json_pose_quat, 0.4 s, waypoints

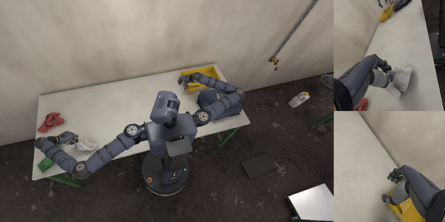R 468 -251 1004, 0 0 -100, 90 43 0, 49, tips 15 15 124, 21 79 125, 4 79 125, -13 79 121, -28 82 109. L 193 638 984, 2 -4 -100, -53 85 -4, 3, tips 16 -42 122, 21 -59 125, 4 -59 125, -13 -55 122, -27 -57 109. Base. Camera -368 184 2170, 47 -18 -87, -28 -96 5
{"right": {"position": [0.468, -0.251, 1.004], "rotation": [0.000, -0.535, -0.845, 0.001], "gripper": 0.049, "thumb": [0.015, 0.015, 0.124], "index": [0.021, 0.079, 0.125], "middle": [0.004, 0.079, 0.125], "ring": [-0.013, 0.079, 0.121], "little": [-0.028, 0.082, 0.109]}, "left": {"position": [0.193, 0.638, 0.984], "rotation": [0.004, -0.276, 0.961, -0.021], "gripper": 0.003, "thumb": [0.016, -0.042, 0.122], "index": [0.021, -0.059, 0.125], "middle": [0.004, -0.059, 0.125], "ring": [-0.013, -0.055, 0.122], "little": [-0.027, -0.057, 0.109]}, "base": [0.000, 0.000, 0.000]}

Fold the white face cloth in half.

{"right": {"ring": [-0.013, 0.080, 0.121], "little": [-0.027, 0.081, 0.109]}, "left": {"position": [0.238, 0.609, 1.037], "rotation": [0.007, -0.319, 0.947, -0.025], "gripper": 0.001, "thumb": [0.017, -0.052, 0.118], "index": [0.020, -0.050, 0.122], "middle": [0.004, -0.055, 0.123], "ring": [-0.013, -0.054, 0.122]}}
